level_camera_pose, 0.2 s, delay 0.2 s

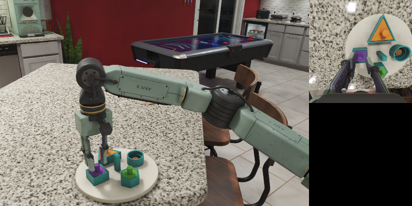R -150 432 623, 0 100 0, 82 0 57, 28. Base. Camera 514, 1 38 92, 100 -2 0
R462608406500600500582500557028 B500500500

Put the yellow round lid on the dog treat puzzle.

R464589404500600500582500558034
